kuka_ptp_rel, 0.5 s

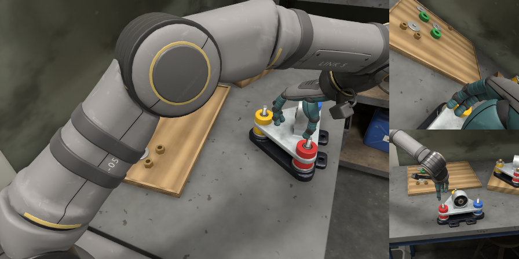R joints 27 44 -20 66 48 90 -117, 479 -216 117, -3 1 -100, 40 91 0, 47, tips 13 9 104, 20 69 106, 5 69 105. Torso joints 530. Base. Camera 12 -246 516, 66 34 -67, 41 -91 -6

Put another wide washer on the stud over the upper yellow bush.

PTP_REL {A1 -0.50, A2 -0.92, A3 0.11, A4 1.16, A5 -0.18, A6 -0.45, A7 0.16}
GRIP(48.5)
SET_thumb({thumb_x -1.0, thumb_y -3.9, thumb_z 1.0})
SET_index({index_x -2.0, index_y 5.2, index_z 1.1})
SET_middle({middle_x -1.0, middle_y -9.3, middle_z -3.0})
